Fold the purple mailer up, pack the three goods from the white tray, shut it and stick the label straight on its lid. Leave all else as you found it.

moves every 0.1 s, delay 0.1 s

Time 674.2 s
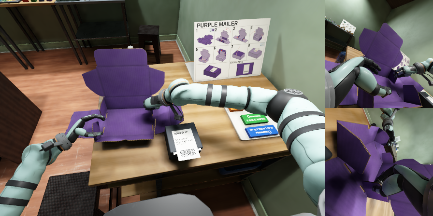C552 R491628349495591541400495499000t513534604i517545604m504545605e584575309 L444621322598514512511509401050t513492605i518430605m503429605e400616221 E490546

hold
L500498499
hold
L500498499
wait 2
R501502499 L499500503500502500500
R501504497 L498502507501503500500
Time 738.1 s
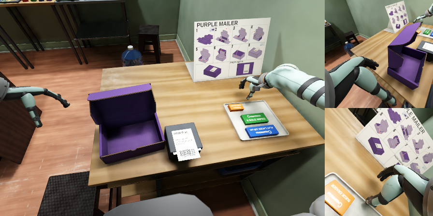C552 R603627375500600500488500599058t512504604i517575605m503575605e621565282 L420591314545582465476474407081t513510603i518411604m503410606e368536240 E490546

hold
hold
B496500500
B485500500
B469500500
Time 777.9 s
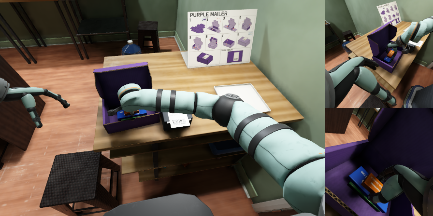C552 R468631349500600500473500596040t512513605i518565605m504566605e548581311 L420592314546582465476474407081t513510603i518411604m503411606e391598253 E490546

R506462490t500488500i500513500m500512500 Lt500492501m500512500
R515467480m500509500 Lt500494500i500506500m500506500
R525476475500501502500e527494504 L502496508497496498500t500495500m500505500
R534485478498501505500 L502493527490487495500t500499500m500501500e497483518
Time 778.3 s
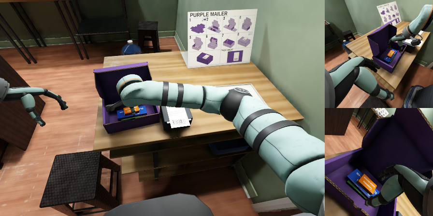C552 R473617343499600500473499596064t512501605i518578605m504578605e553578313 L420591315546581465476473407067t513501604i518422605m503422605e391598253 E490546

R541493487496502510500 L502491541485480492500t500494500i500505500m500503500e499476528
R546498500495503514500 L501491546483478491500t500499500i500501500m500501500e507477532
R547500510494503517500 L502491545483478491500t500494500i500503500m500502500e511477533
R544501516494503518500 L502491544484478491500t500499500i500498500m501500500e513477533
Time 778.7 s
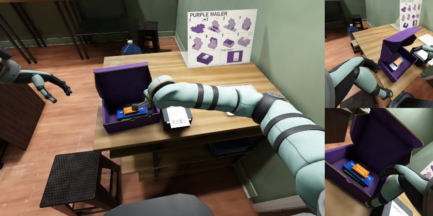C552 R490615340482598495476500597066t512500605i518579605m504578605e574579310 L421588333566566463498453412060t513497604i518426605m503424605e392589264 E490546

R532503522495502516500 L503491543484478491500e516476533
R512504528496501511500 L506491543484478492500t500501500e520474532
R498507526498501506500 L515493539487481493500
R492512515 L530497530494490497500t500501500m499500500
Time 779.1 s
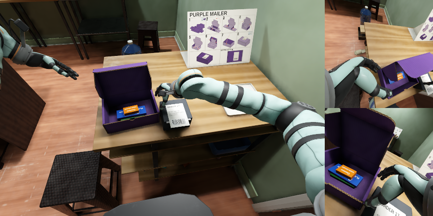C552 R499616350462592489478503598066t512500605i518579605m504578605e590581303 L423584353584547473516431429059t513496605i518425605m504424605e398578278 E490546

R493513504 L541498521499497500500
R498510499 L546499514
R500506498 L544502508
L535506504
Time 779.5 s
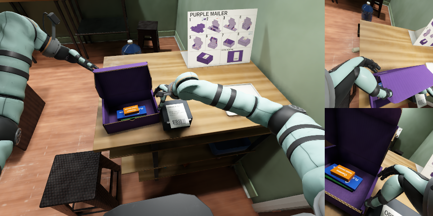C552 R497621353461591489479502598066t513500605i518579605m504578605e587584303 L441584362586545476518429432060t513497605i518425605m503424605e408574286 E490546

R500503499 L522507501
R499503499 L509503500500499499500
hold
Rt497500500i499500500
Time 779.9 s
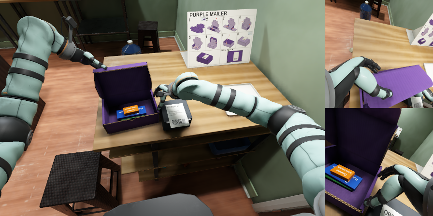C552 R497621353460591489479503598066t514500605i518579605m504578605e587584303 L449587363586545476519429432060t513497605i518425605m503424605e413577287 E490546

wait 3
Rt497500500 L499498499
Rt496500500
hold
hold
Rt496500499 L500504499
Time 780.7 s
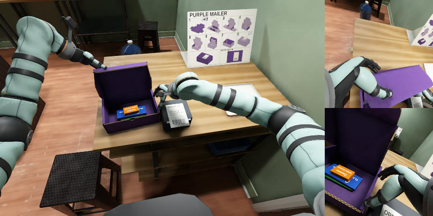C552 R497621353460591489479503598066t514500605i518578605m504578605e587584303 L449587363586545476519429432060t513497605i518425605m503424605e412577287 E490546

L500509499e506505500
L501512498
Rt496500500 L501513496
L501514495t499498500
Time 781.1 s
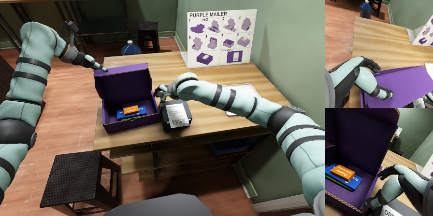C552 R497622353460591489479502598066t513500604i518579605m504578605e587584303 L449591363586545476519429433062t513499604i518425605m503424605e414580287 E490546

L501513494501500501500t499497500
L503509490507500502500
L504504485513500504500t498495500
L505503482516500505500
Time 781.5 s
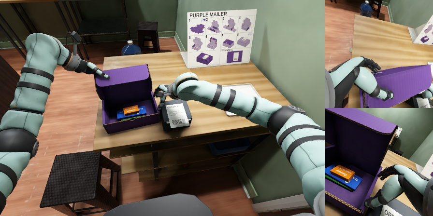C552 R497622353460591489479502598066t513500604i518579605m504578605e587584303 L449596360586547479520432429063t514500604i518425605m503424605e413586283 E490546

L505504482517500504500t498494500
L505505483517501504500
L505506484517501505500t497494501e505528476
L505507484517500505500e508528475
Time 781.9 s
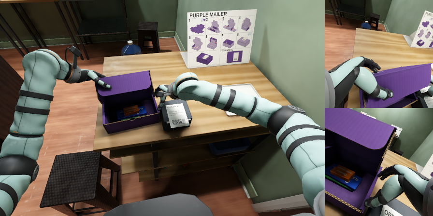C552 R497622354460591489479503598066t513500604i518579605m504578605e587584304 L451598353582557492524453415061t514498604i518425605m503424605e411599272 E490546

L505508484517500504500e509527473
Rt496500500 L505510485517500504500t497496500m501501500e510525472
L504511486517500505500t497496500e511524471
L504512486517501505500t497497500e513522470
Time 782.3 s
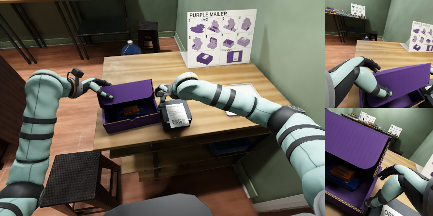C552 R497622354460591489479503598066t513500604i518579605m504578605e587584304 L453602347577563508527479406060t513496605i518425605m503423605e414611260 E490546

L504512488516501505500
L503510490514500504500m500502501
L502509492512500503500t497498500m499502501
L502509493511500503500t497498500
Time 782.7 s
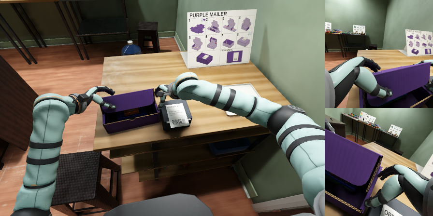C552 R497622354460591489479503598066t513500605i518579605m504578605e587584304 L454607343573565523527503404060t513496605i518425605m504423605e419619248 E490546

Ri500499500 L502510494510500503500m499503500
L502510494510500503500
L502510495511500503500
Rt496500499 L501510495511500503500t498498500
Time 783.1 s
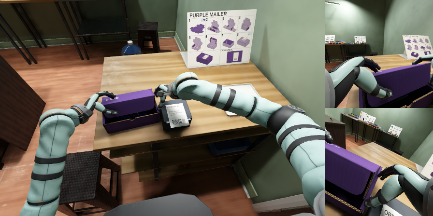C552 R497622354460591489479503598066t513500605i518579605m504578605e587584304 L455611340570563533527520406060t512497605i518425605m504423606e422623239 E490546

L501510495510501503500
L501510496510501503500m499503500
L501510497510500502500
L500506498506500501500m500504500
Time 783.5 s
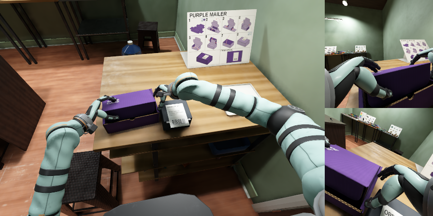C552 R497622354460591489479502598066t512500604i518579605m504578605e587584304 L455616338567560543525536410061t512497605i518425605m503423605e423625231 E490546

L500502499m500504500
hold
Rt498500500 Lt499497500
Lt499500500i500497501m500501500
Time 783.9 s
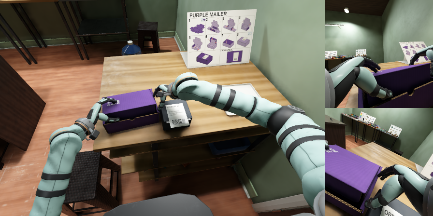C552 R497622354460591489479502598066t512500604i518579605m504578605e587584304 L455617338567559546525541412061t512497605i518425605m503424605e423625228 E490546

L501497495t499501500
Rt498501501 L503494490i500498500m499500500
L503493488t499500500
R500502498 L503494488t500501500
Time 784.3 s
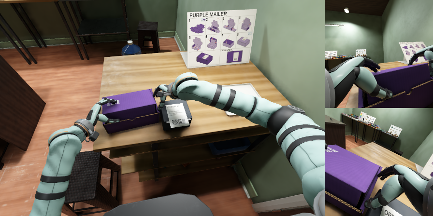C552 R497622354460591489479502598067t512499604i518578605m504578605e587584304 L456616336566559546525541412064t512499605i518422606m503423605e424625227 E490546

R501497498t499501500 L503499489t501501500m500499500e496500491
R502491499 L503503490e492499491
R506484500 L502506492t501501500m501500500e495499492
R512482497502501500500t501501500i500497500m500497500 L502507494e498500494
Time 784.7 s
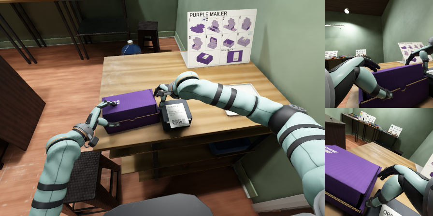C552 R497620353461591489479503598065t511500605i518578605m504578605e587583304 L457616331566559546525541412066t512499605i518422605m503420605e423625222 E490546

R519486483513503498500t502506500i500492500m500492500 L502508495m500503500
R523491468524505496500t502511500i500488500m500488500 L501508496m500505500
R524493461528506496500t501511500i500488500m500488500 L501507497
R523494459529507496500t500510500i500488500m500488500 L501508497m499506500
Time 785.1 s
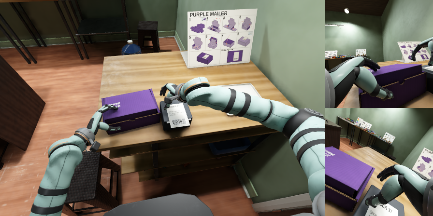C552 R505614347464593508483484597054t512505605i518571605m504572605e596584298 L458620329567558546525541412067t512500605i518422605m504418605e423625219 E490546

R521495459530507495500t500510500i500488500m500488500 L500508498
R519498459530507495500t500510500i500495500m500495500e511529460 L500508498m499506500
R517501458529507496500t500509500i500495500m500495500e509526460 L500508498
R515504458529507496500t500502499i500497499e506524461 L500508498m499505500
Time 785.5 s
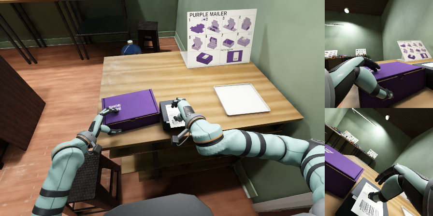C552 R515612331473581552490444582028t513517605i518558605m504558605e604597281 L458623329567558546524542412066t512500605i518422605m504421605e422625218 E490546

R513511460530507496500t501505499i500493499m500495499e501522464
R510517466528507496500t500501500i500499500m500499500e497518470
R504522482518504497500t500505500i500499500m500499500e494513482
R499524497507501499500t500500501i500503500m500501500e494509493 Lm498507500
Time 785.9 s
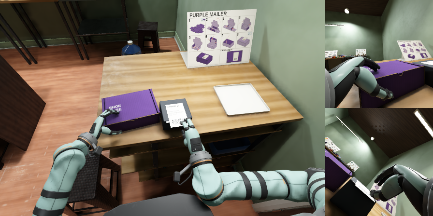C552 R521616316484552584493415552019t513523604i518553605m504555605e604606267 L458625329567558547524542413067t512500605i518422605m505419605e421625218 E490546

R498515502502500500500i500502500
Rt500499500 Lm497508500
R500500500
hold
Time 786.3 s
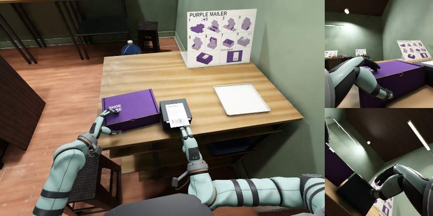C552 R521623315485546587493411546020t513523605i518556605m504556605e603609264 L458625329567558547524542413066t512500605i518422605m505420605e422625218 E490546

R499499500
R498499507 L501496498m497508501
R497499514 L501489496m496509501
R497498515 L498480493
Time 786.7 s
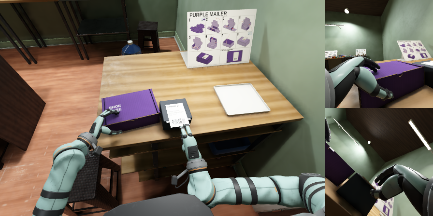C552 R521623318485547587493412546020t513523604i518556605m504556605e603608265 L458624328567559546524542412065t512500605i518422605m502424605e422625217 E490546

R498498513 L495474492500501501500t500498500i500504500m500505500
R498498511 L494478497502505503500t500496500i500506500m502506499
R498498510t500503500i500499500m500498500 L495485504504510506500i500506500m503506500
Rt500505500i500496500m500496500 L496488508505512507500t500496500i500506500m502505500
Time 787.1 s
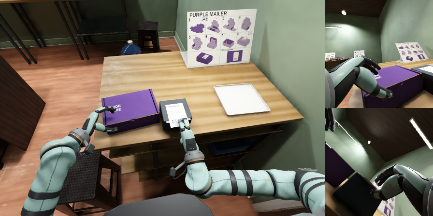C552 R520623324485547587493412546020t513523604i518556605m504556605e601608268 L456615327567560544518544412056t512498605i518426605m502432605e418624218 E490546

Rm500496500 L496488508505512507500t500496500i500506500m501505500
R500499499t500505500i500496500m500496500 L496488507505512508500t500496500i500505500m500505500
Rt500504500i500496500m500496500 L496488507505512508500t500496500i500505500m500505500
Rt500504500i500496500m500496500 L496488507505512507500t500496500i500505500m500505500e474478520
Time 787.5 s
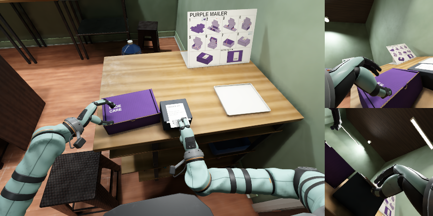C552 R520623325485547587493412546011t513528605i518552605m504551605e601608268 L455611330567565536496551414046t512493605i518432605m504438605e402616227 E490546

Rt500504500i500496500m500495500 L496488507505512507500t500496500i500505500m500505500
R500496499t500504500i500496500m500495500 L496489508505512508500t500495500i500505500m500505500
R500493499t500505500i500496500m500495500 L496490509505512508500t500495500i500505500m500505500
R501490499t500505500i500496500m500495500e502496506 L497491509505512507500t500495500i500505500m500505500
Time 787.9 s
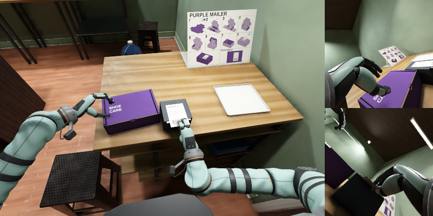C552 R520622325485547587493412546001t513533605i518547605m504546605e601608269 L453607334565571529474556421035t512489605i518438605m504443605e391607237 E490546

R501486499i500495500m500499500 L497492510505512507500t500495500i500505500m500505500
R500479499t499504498i500499499m500499499 L497493511505512508500t500495500i500505500m500505500
R501475499t500508497i500497498m500498498 L497494511505512508500t500494500i500505500m500505500
R501474498t501511495i499495497m500496498 L498496511505512508500t500494500i500505500m500505500
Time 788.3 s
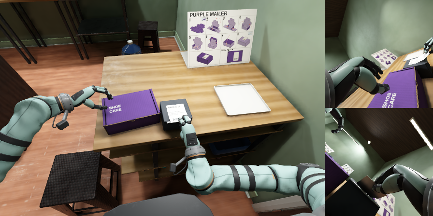C552 R520615324485547587493412546000t513534605i518545606m503545606e602606270 L451604339561576523454557433024t512483605i518444605m504449605e389601246 E490546

R500475499 L498498512505511508500t500494500i500505500m500506500
R500476499i499493497e501494508 L498500512505511508500t500494500i500505500m500506500
R500478499 L499502512505512507500t500494500i500505500m500505500
R500483500 L499503512505512508500t500494500i500505500
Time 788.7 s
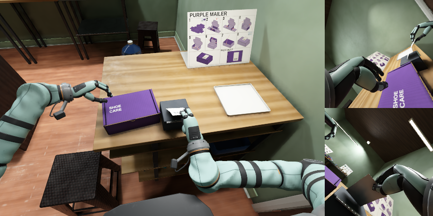C552 R520605325485547587493412546000t513536604i517545605m503544605e603604273 L450605344556581518436556447011t513477605i518450605m504456606e392597256 E490546

R501487499 L498503511504510508500t500494500i500505500
R501492499 L499504511502506505500t500494500i500505500
L499505512t500494500i500505500
L498505513t500494500
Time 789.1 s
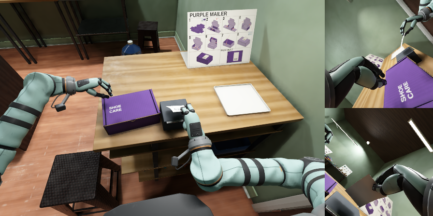C552 R520601325485547587493412546000t513536604i517545605m503544605e603603273 L449607350551585515425552459001t513470605i518455606m504458606e395593265 E490546

L498504513t500494500
L498502507t500495498i499504498m500502499
L500500501t501493497i499505498
Lt501495498i499504499
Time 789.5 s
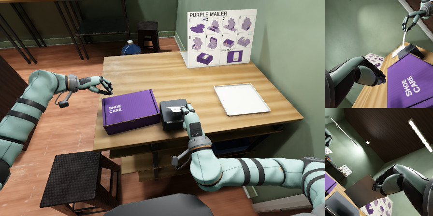C552 R520601325485547587493412546000t513536604i517545605m503544605e603603273 L448609354551585515425552459000t512466605i518458605m504458605e399592269 E490546

hold
Li500504499
hold
hold
R499499499 L500498499t501496499
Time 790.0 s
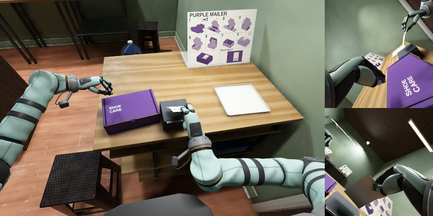C552 R520601325485547587493412546000t513536604i517545605m503544605e603603274 L448609354550585515425552459000t512465604i518458605m503459605e399592269 E490546

hold
hold
Li500502499
Lt501497498
Lt500497499
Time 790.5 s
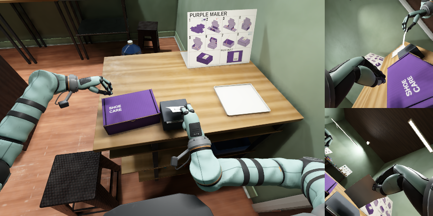C552 R519601325485547587493412546000t513536604i517545605m503544605e603604274 L448609354550585515425552459000t512466605i518459605m503459605e399592269 E490546

hold
Lt501495499
hold
Lt501496499
Li500499500
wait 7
Lt500497498
hold
hold
R484498508500498498500 Lt501496499
R468498516501497497500e473505524
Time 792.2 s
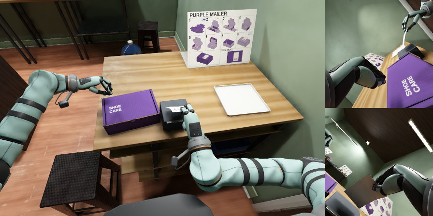C552 R519601325485547587493412546000t513536604i517545605m503544605e603604274 L448609354550585515425552459000t511467604i518460605m504459605e399592269 E490546

R463498519501497496500e468504527
R462498519501496496500e469501525
R462498518501496497500e469499523
R463497518500496497500t500509497m500496498
